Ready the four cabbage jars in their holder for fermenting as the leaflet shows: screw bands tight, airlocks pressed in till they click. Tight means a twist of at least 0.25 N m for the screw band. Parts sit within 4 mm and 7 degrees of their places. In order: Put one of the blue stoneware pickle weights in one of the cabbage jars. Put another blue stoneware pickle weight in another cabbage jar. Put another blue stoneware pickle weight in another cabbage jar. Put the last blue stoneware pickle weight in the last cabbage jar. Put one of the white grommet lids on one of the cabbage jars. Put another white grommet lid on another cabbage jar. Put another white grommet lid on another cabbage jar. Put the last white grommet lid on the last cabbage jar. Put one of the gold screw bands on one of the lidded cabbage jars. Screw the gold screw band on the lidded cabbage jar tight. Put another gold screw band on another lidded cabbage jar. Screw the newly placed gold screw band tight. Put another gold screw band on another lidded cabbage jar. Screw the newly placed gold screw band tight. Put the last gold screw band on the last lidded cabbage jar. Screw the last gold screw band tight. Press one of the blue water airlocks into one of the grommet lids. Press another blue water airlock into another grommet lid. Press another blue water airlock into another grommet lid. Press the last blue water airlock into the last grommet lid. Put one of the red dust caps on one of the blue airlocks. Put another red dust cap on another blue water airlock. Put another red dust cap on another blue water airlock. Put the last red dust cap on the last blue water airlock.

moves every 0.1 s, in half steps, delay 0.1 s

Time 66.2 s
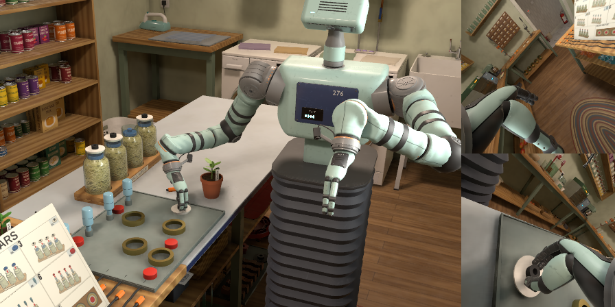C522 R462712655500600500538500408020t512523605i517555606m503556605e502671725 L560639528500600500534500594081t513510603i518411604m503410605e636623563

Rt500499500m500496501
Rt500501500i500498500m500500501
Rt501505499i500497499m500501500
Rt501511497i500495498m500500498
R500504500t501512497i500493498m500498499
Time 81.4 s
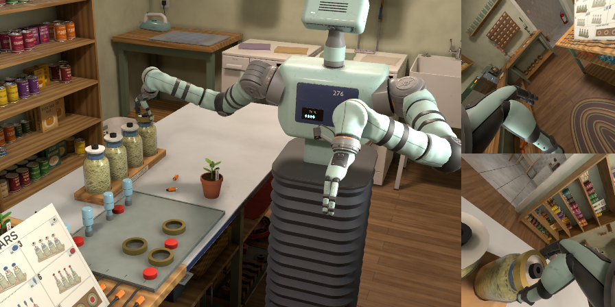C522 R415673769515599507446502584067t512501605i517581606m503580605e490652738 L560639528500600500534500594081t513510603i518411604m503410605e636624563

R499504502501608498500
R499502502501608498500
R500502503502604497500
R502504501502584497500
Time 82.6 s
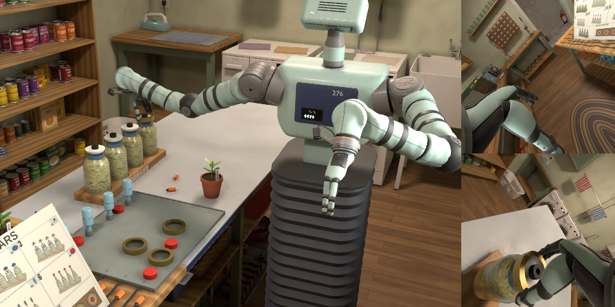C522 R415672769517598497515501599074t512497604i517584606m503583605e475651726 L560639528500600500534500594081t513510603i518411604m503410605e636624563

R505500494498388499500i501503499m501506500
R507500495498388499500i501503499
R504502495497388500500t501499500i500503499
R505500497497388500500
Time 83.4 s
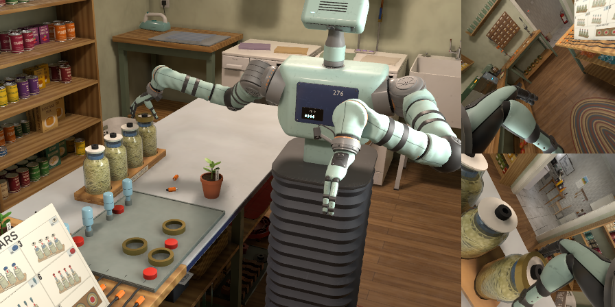C522 R416673768503598519400503500081t513490603i517589604m504590605e508645750 L560639528500600500534500594081t513510603i518411604m503410605e636624563

R505498504497390500500
R503500502497388500500
R503500502499392502500t500502501i500497501m500497500
R503502502498412503500t500508501i500492501m500492500
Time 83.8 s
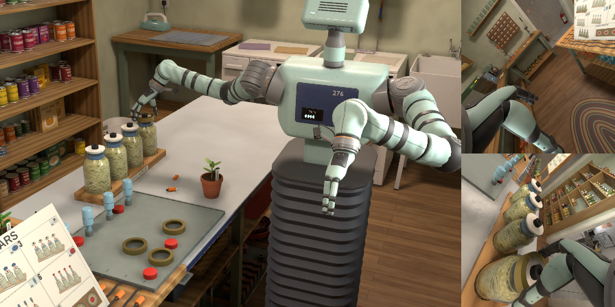C522 R417673768488598513434502425081t513490603i517589604m504590605e497637750 L560639528500600500534500594081t513510603i518411604m503410605e636624563

R502504501499438502500t500511501i500489501m500488500
R501502498501468498500t500507500i500495500m500490500
R501500498501490498500t499505500i500496500m500495500
Rm500501500
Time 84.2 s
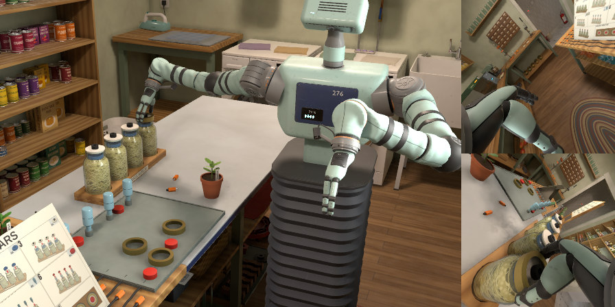C522 R416673769483598507468501405070t514498604i517580605m504580605e487632747 L560639528500600500534500594081t513510603i518411604m503410605e636624563

Rt499510502i500494501m500498500
Rt499517501i500491501m500495500
Rt500518501i500489501m500494500
Rm500494500
R501498496
hold
Rt499517500
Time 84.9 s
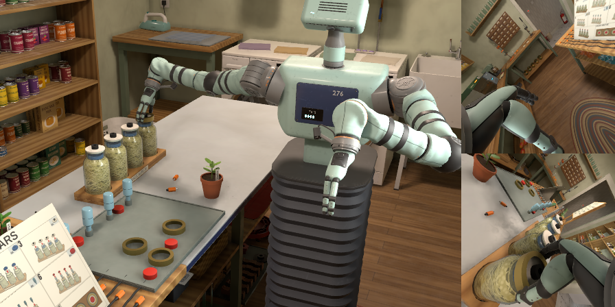C522 R417673769483598507468501405067t514500605i518579606m503580606e487632747 L560639529500600500534500594081t513510603i518411604m503410605e636624563

hold
hold
R501498496500520500500
R499498494500542500500e545536510
R499500494500568500500
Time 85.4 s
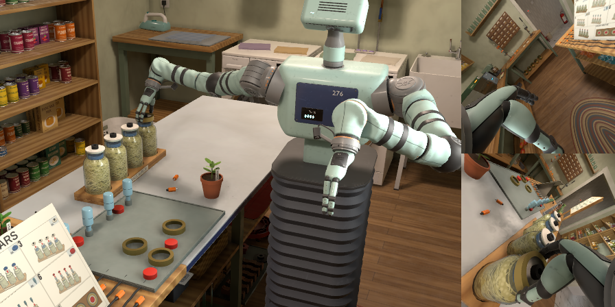C522 R416673769485598509454501411066t513500605i518579606m504580606e492635749 L560639528500600500534500594081t513510603i518411604m503410605e636624563

R498500493500590500500
R498500493500598500500e569538506
R498500493502600501500
R497500495502600501500e532520498
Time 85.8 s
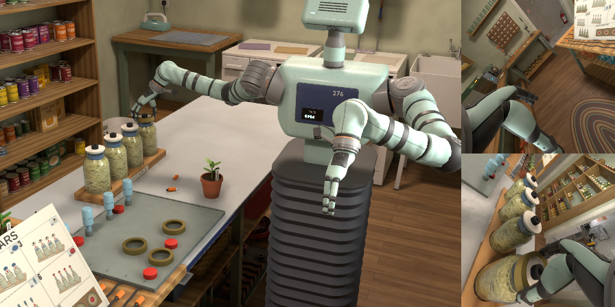C522 R416673768496598518407502464066t513500605i518579606m504580605e507643751 L560639528500600500534500594081t513510603i518411604m503410605e636624563

R497500495499600502500
R495500496499600502500e487512490
R496500499500600500500
R496500499501600498500t502516501m501493500
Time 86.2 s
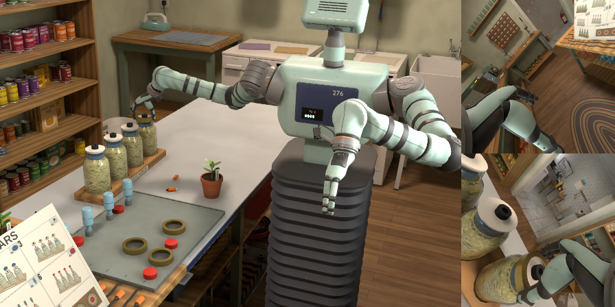C522 R415674768508599515408501538066t512500605i518579606m504580605e505646749 L560639528500600500534500594081t513510603i518411604m503410605e636624563

R497500500501602498500e430516465
R498500503501602498500
R498500503502602497500
R499500502502602497500
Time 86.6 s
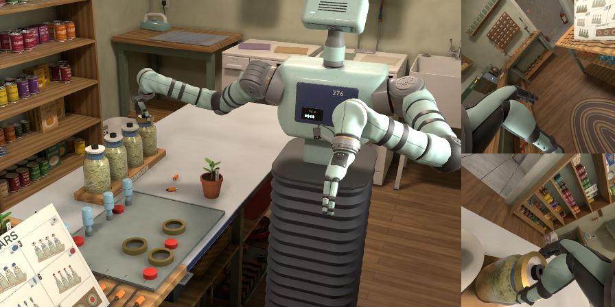C522 R415674769516599505461501592067t513500605i518579606m504580606e489650739 L560639528500600500534500594081t513510603i518411604m503410605e636624563

R500500503501600498500
R500500503500600497500
R503500502501598496500t503517500i498490500
R503500500501580496500
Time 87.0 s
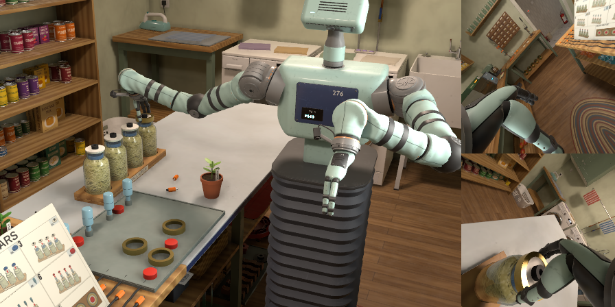C522 R414674770515599492535502594066t512500605i518578606m504579606e468644724 L560639528500600500534500594081t513510603i518411604m503410605e636624563

R504498498500558497500t502513501i499493501m500496500
Rt501504501i500497501m500498500
R502498494498500499500t499499500i501500500m500501500
R501494496500474500500t499498500i501501500
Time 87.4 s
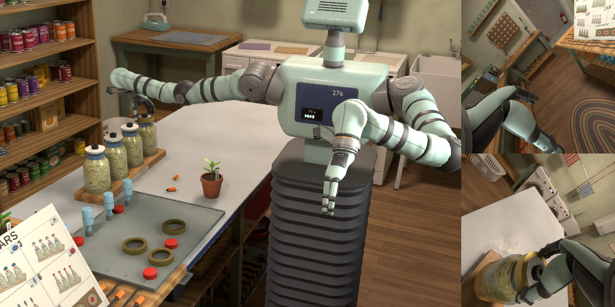C522 R415674770514598489557502582068t513499605i518580606m504581606e462635721 L560639528500600500534500594081t513510603i518411604m503410605e636624563

R499492494500450500500t499498500i500501500m500502500e539560515
R502496491501422498500t499497500i500502500m500502500e567572535
R502500491501398498500t499495499i500504500m501506500e593562560
R503502492498388499500t500494499i500507499m500507500e606532579
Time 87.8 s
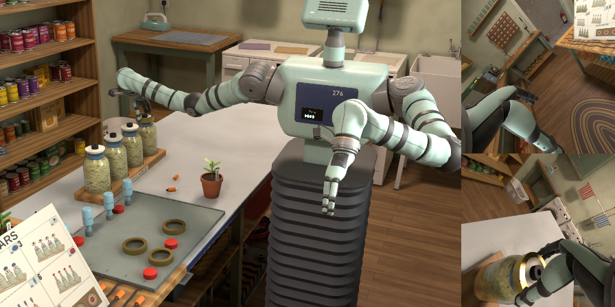C522 R414673769518598499504500600075t512495605i518583606m504584606e476649729 L560639528500600500534500594081t513510603i518411604m503410605e636624563

R505502494498388499500t500495499i500506499e608502583
R505500494497388500500t501496499
R507500495497388500500
R508500496497388500500
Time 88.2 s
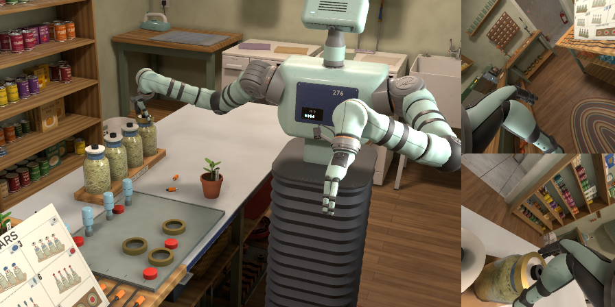C522 R415673768514598513427501568081t513490604i518589604m504589606e498647745 L560639528500600500534500594081t513510603i518411604m503410605e636624563

R507498498497388500500
R506498499497388500500e547484522
R507498501499388502500
R508500503499388502500e495486506
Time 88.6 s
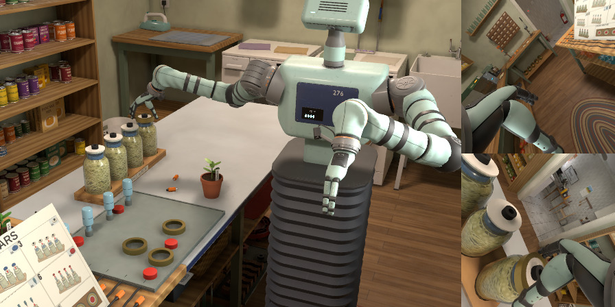C522 R416673768499598519402503479081t513490603i518589604m504589606e509643751 L560639528500600500534500594081t513510603i518411604m503410605e636624563

R506500505497386500500e464480500
R503498505497388500500e435470495
R502498504497392500500t500502501i500497501m500498500
R502502501499412502500t500508501i500492501m500492500
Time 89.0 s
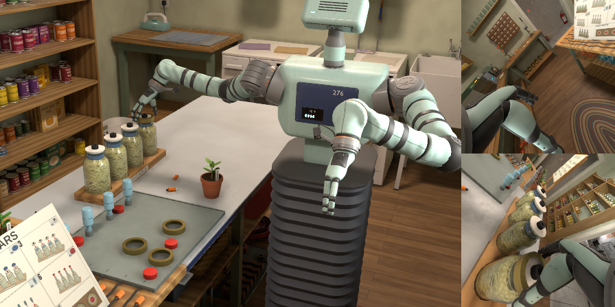C522 R417673769487598512442502419081t513490603i518588605m504589606e497637750 L560639528500600500534500594081t513510603i518411604m503410605e636624563

R500504500499438502500t500511501i500488501m500489500
R501504498500466500500t499507501i500495500m500490500
Rt499505500i500497500m500496500
Rt499503500i500499500m500501499
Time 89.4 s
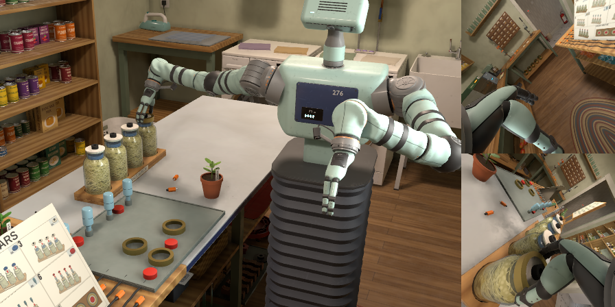C522 R417674769483598507468501405070t513497604i518580605m503580606e487632747 L560639528500600500534500594081t513510603i518411604m503410605e636624563

Rt500510501i500494501m500499500
R501500498500504500500t501518501i499489501m500495500
R501498496500520500500t501530499i499480500m500489500
R499500494500540500500t502537496i499475499m500487499
R499500494500566500500t502537496i499475499
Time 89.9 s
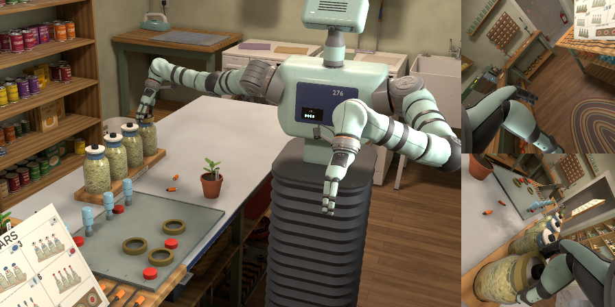C522 R417674769484598509458501409066t513500605i518579606m503579605e493635749 L560639528500600500534500594081t513510603i518411604m503410605e636624563

R498500493500588500500t502538495m501487499e577544512
R498500493500596500500t501536496
R497500495500598500500e555522505
R497502495502598501500
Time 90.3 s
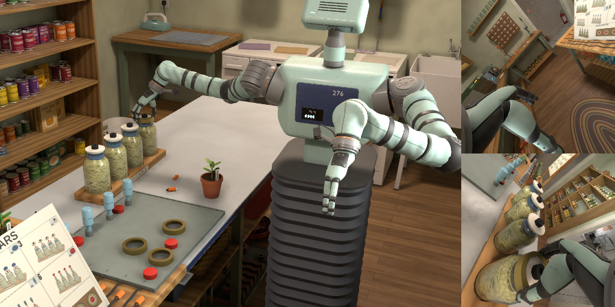C522 R416674768495598517407502462066t513501605i518578606m503579605e507642752 L560639528500600500534500594081t513510603i518411604m503410605e636624563

R497502495502600501500e514510498
R495500496500600500500
R496502499500598500500e470510486
R496500499502598501500t503537495i499475498
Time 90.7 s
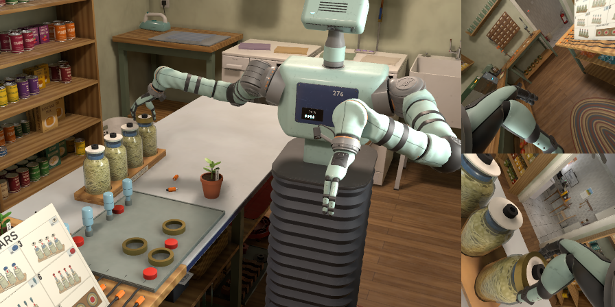C522 R415674768506598516404502527066t512501605i518578606m504579605e506644750 L560639528500600500534500594081t513510603i518411604m503410605e636624563

R497502500501600498500t504540494i499473498m500485499
R496506502501606498500t504542492i498472497
R498510503502612497500i498471497m500484498
R499514504501614496500
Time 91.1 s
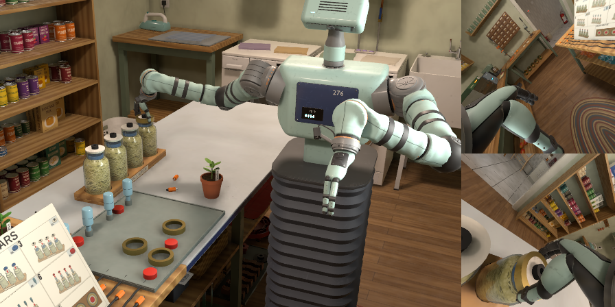C522 R415675768516599505461501592065t513501605i518579605m503579605e490647741 L560639528500600500534500594081t513510603i518411604m503410605e636624563

R499516504500610497500
R502516501501586496500
R503516500501560496500
R503516500500548497500
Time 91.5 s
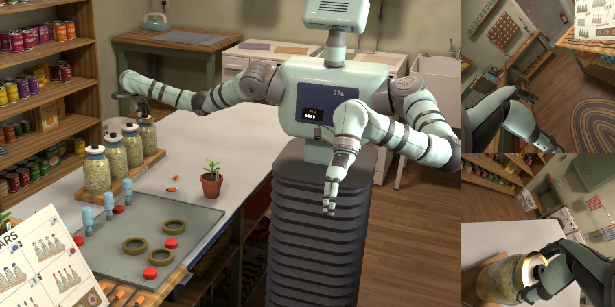C522 R414675769516599495521501598065t513501605i517578605m502579605e472645727 L560639528500600500534500594081t513510603i518411604m503410605e636624563

R503516500498544499500t503536495i499475498m502487499
R503516500498544499500
R503516500497542498500t504535496i499476499
R502514497497526498500
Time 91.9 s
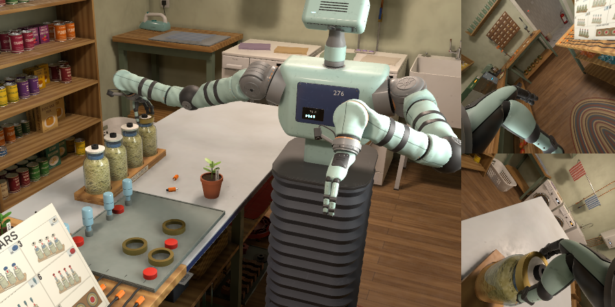C522 R415675770514599490553501585065t512501604i517578605m503579605e463634723 L561639528500600500534500594081t513510603i518411604m503410605e636624563

R502514497498510499500
Rt504534496i500477499
hold
Rt503527499i499482500m501490500
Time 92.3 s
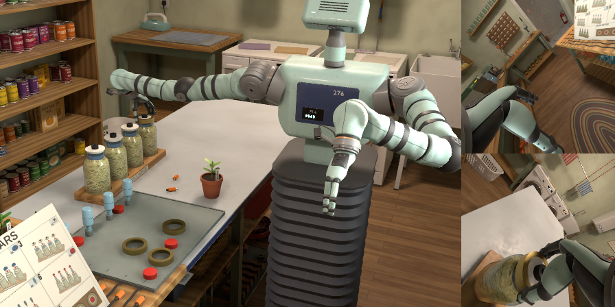C522 R415675770513599489560501580065t512501604i518578605m503579605e462632723 L561639528500600500534500594081t513510603i518411604m503410605e636624563

R501510496497498498500t501509500i499494500m500497500
R501506496497494498500t500499500i499500500m500501500
R501500496498490499500t500499500i500501500m500501500
R501494496498484499500t500498500i500501500m500501500
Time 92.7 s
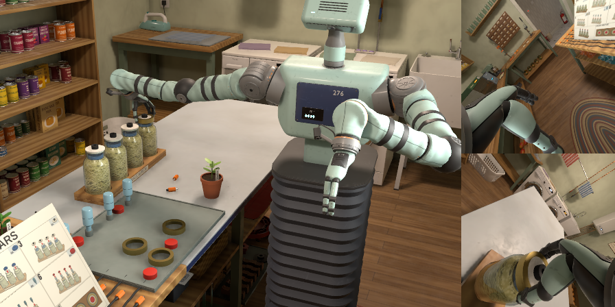C522 R414675770514599490557501582070t512499604i517581605m503581605e463634723 L560639528500600500534500594081t513510603i518411604m503410605e636624563

R502492494498468499500t500498500i500502500m500502500
R502492494498450499500t500494500i500505500m500505500
R502496494500424500500t500491499i500507500m501509500e568558543
R503500492500402500500i501506499m501507500
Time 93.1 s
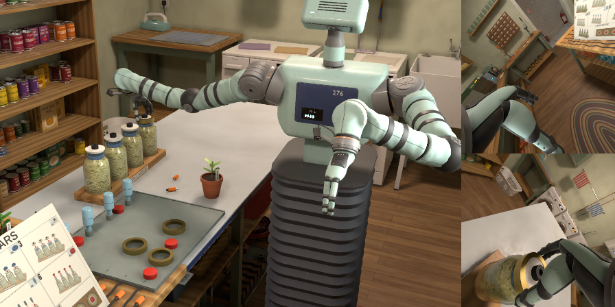C522 R414673769517599496522501598080t512493604i517586605m503586605e472645728 L560639528500600500534500594081t513510603i518411604m503410605e636624563

R505502491498390499500t501496499m501504500
R506500492498388499500
R505500494498390499500
R505502494498394499500t500503501i500494501m500497500
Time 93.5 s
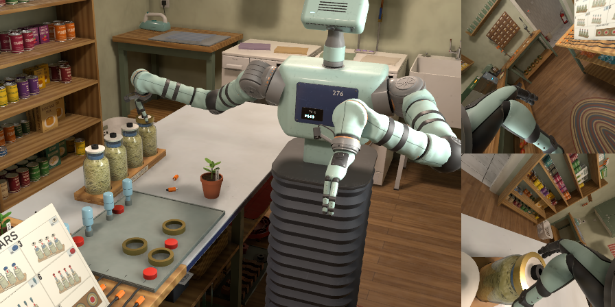C522 R415673768516598510442501582081t513489603i518589604m504590605e494647744 L560639528500600500534500594081t513510603i518411604m503410605e636624563

R505504497497414500500t500508501i500491501m500491500
R504506498497438500500t500512501i500491501m500487500
R501504498499466502500t500507500i500493500m500494500
Rt500505500i500498500m500495500
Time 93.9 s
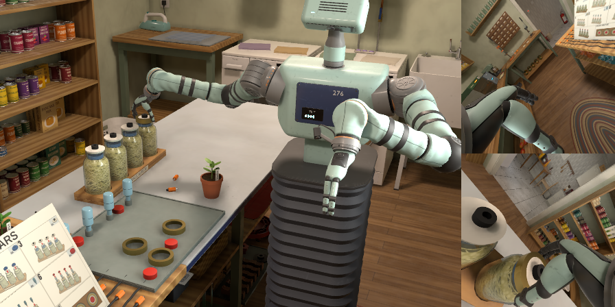C522 R415674768510598516411501545069t513499604i518580605m504581605e505644749 L560639528500600500534500594081t513510603i518411604m503410605e636624563

R501502498i500497501m500499501
Rt499510501i500494501m500496500
Rt500517501i500489501m500495500
Rt500518501i500488501m500493500
Rt500518500i499487500m500492499
R501504498m500492500
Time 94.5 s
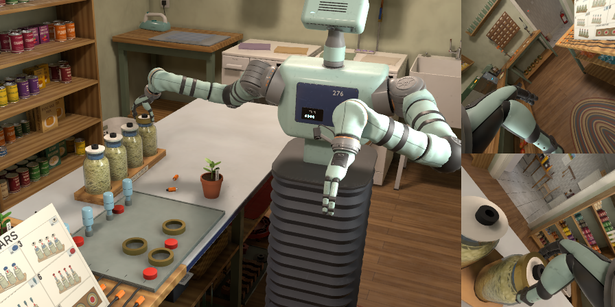C522 R415674768509598516411501545066t513500605i518578605m503579605e505644749 L560639528500600500534500594081t513510603i518411604m503410605e636624563

Rm500493500
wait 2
R503508500500506500500t501529498i500481500m501489499
R503512500500514500500t502542493i499473497m501485498
R500516500500518500500i499472498
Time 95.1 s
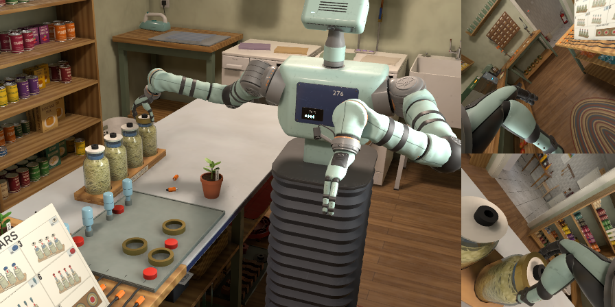C522 R415675768510598515414501551065t511501604i518577605m503579605e504645749 L560639528500600500534500594081t513510603i518411604m503410605e636624563

R500520500500522500500i499472497m500484498
R502520501500534497500t505541493i499473498m500485499
R500518503500546497500t506538494i499475498
R499518504498552499500t505538494i498474498m500485499
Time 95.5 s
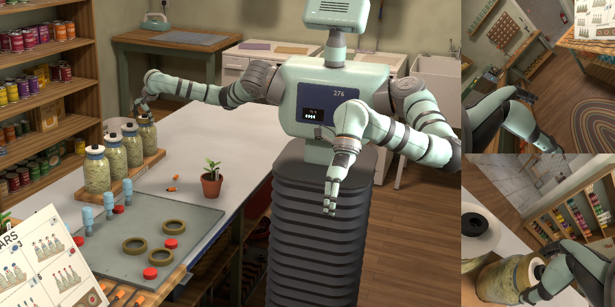C522 R415675767513598512427501569064t508502604i519577605m504580605e499646746 L561639528500600500534500594081t513510603i518411604m503410605e636624563

R502518504498552499500t507539493
R502518504500542497500
R500502500500484500500t512538494m499484499
Rt514538494
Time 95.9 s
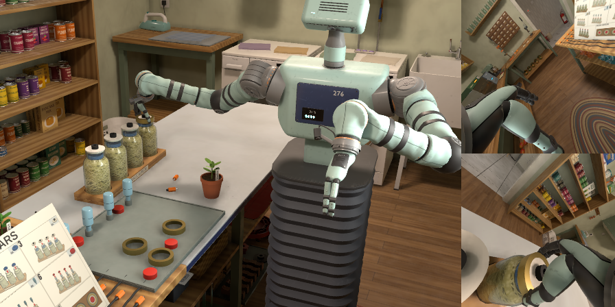C522 R414675768514598511439500579064t507501604i519577605m503580605e496647744 L560639528500600500534500594081t513510603i518411604m503410605e636624563

hold
Rt506540494m500486499
hold
R498506499500508500500t504535496i499478499m500488500
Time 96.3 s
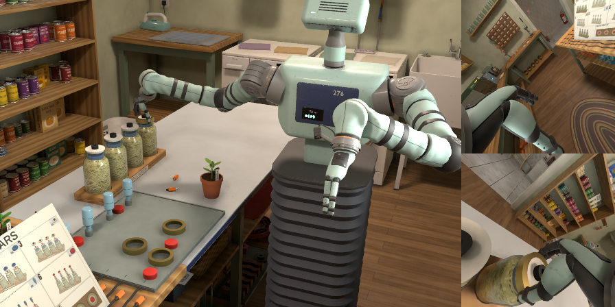C522 R414675768513599511435500576064t511501604i518577605m502579605e497647745 L560639528500600500534500594081t513510603i518411604m503410605e636624563

R500510500500520500500t504533497i499479499
R499512502500530500500t504532497i499480499m501489499
R497514500500534500500t505531497
R499518502501536498500t508533497m500488499
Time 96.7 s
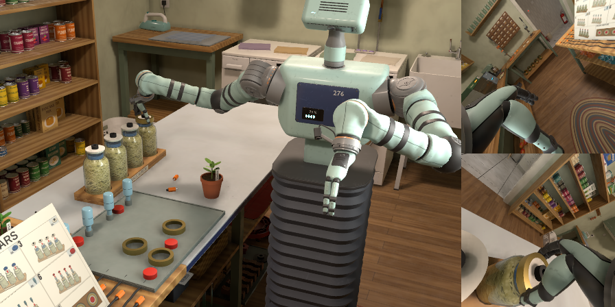C522 R414675768514599508450500587065t506501604i519577605m504580605e492648742 L560639528500600500534500594081t513510603i518411604m503410605e636624563

R500520503500536497500
R500520503498530499500t512531498
R500520503498518499500
Rt509530498
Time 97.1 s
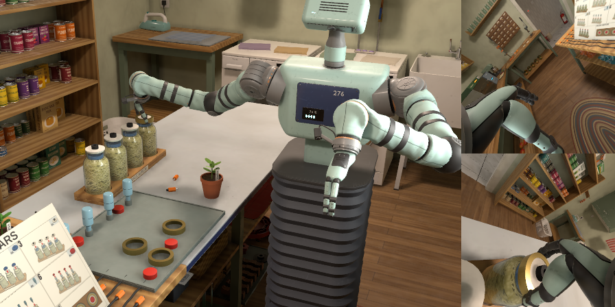C522 R413675768516599506467499594064t504501604i520576605m504580604e487649738 L561639528500600500534500594081t513510603i518411604m503410605e636624563

hold
Rt510530498
R503518502497508498500i498481499
R503518502496518499500
R505518504497524500500
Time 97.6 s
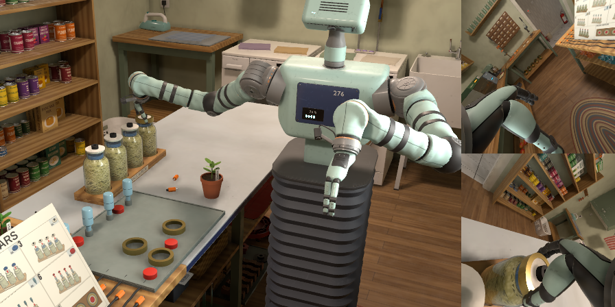C522 R413675768516599506470499595064t503501603i520576605m504580604e485649737 L561639528500600500534500594081t513510603i518411604m503410605e636624563

R505518504498526499500t511529499i497482500m499488500
R505518504497524498500
Rt513527499i496483499
Rt514530499i496481499
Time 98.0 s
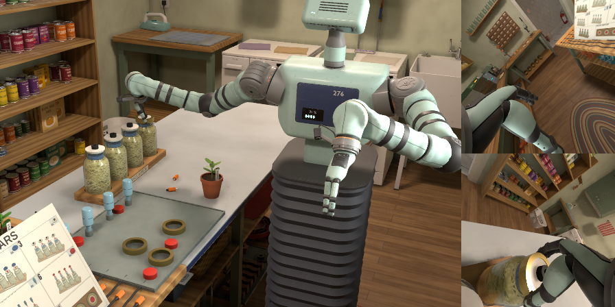C522 R413676769516599503483500599064t501501603i521576605m505581604e482649734 L560639528500600500534500594081t513510603i518411604m503410605e636624563

Rt515533498i496479499m499486500
Ri496480499
R503512502t509518501i497489500m499492500
R503502502498506499500t501502500i500499500m500499500
R504496501t500499500i500501500m500501500
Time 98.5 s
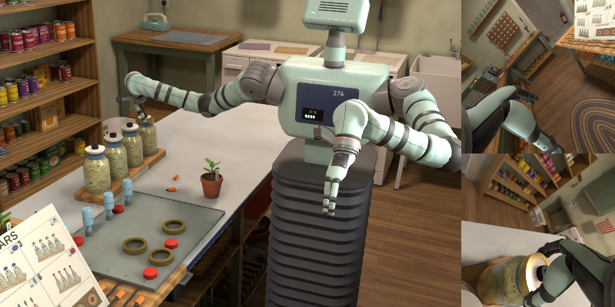C522 R413676769517599503483500599065t501501603i521576605m505580605e482649734 L560639528500600500534500594081t513510603i518411604m503410605e636624563

R504496501t500499500i500502500m500502500
R504476501t500499500i500502500m500502500
R503438500t500499500i500503500m500503500e484480500
R501414498t504494500i499509500m499507500e476472499
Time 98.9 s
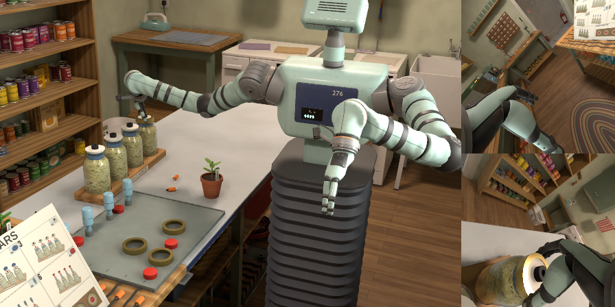C522 R414672769517599502486501599070t501498603i522578605m505582605e480648734 L560639528500600500534500594081t513510603i518411604m503410605e636624563

R501412498t508492500i497507500m499507500e472474493
R501432498t509494500i497507499m499504500
R501468496t507497500
R501492496t505499501
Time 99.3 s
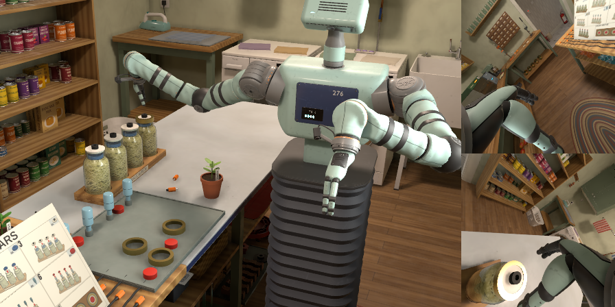C522 R414655769517599501486501599081t509491603i519588605m504589605e476644733 L560639528500600500534500594081t513510603i518411604m503410605e636624563

R501500498i499501500
hold
hold
R498500493500498500500
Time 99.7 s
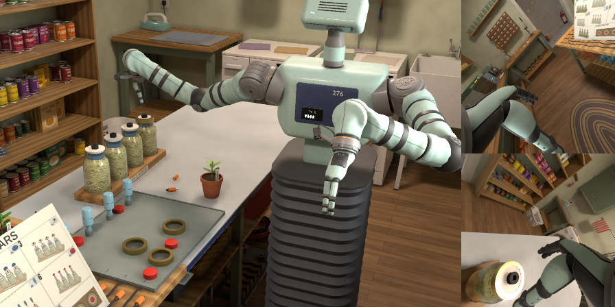C522 R414655769517599502486501599081t512490603i518588605m504589605e476644733 L560639528500600500534500594081t513510603i518411604m503410605e636624563

R478496470499482502500
R444488420498454506500
R412482357497420508500e484494488
R399482285495386506500e478488485
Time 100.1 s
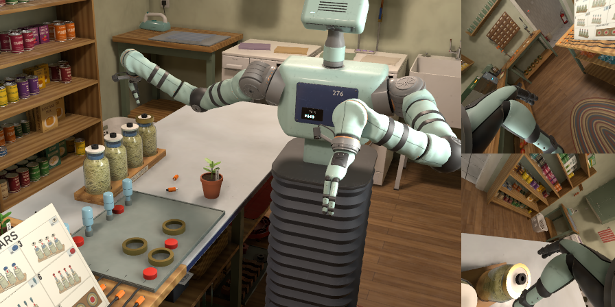C522 R405653757514599505462501592081t512490603i518588605m504589605e473643731 L560639528500600500534500594081t513510603i518411604m503410605e636624563

R417490215496356502500e473488479
R464506161498334499500e470488474
R535526136500320497500e471488472
R618548150498316493500e475490473
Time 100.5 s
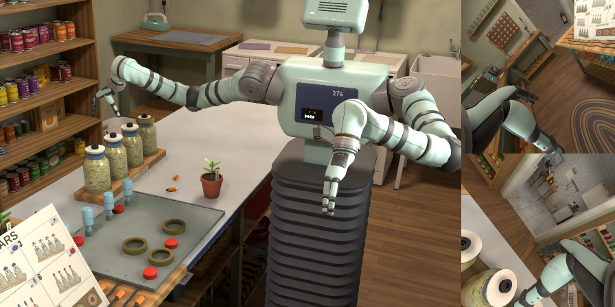C522 R392653693503599516400502506081t512490603i518588605m504589605e467640725 L560639528500600500534500594081t513510603i518411604m503410605e636624563

R689562196493324489500e480494474
R725562267487344484500e483496476
R728552341484370482500e488498483
R698538404482400481500e493500489
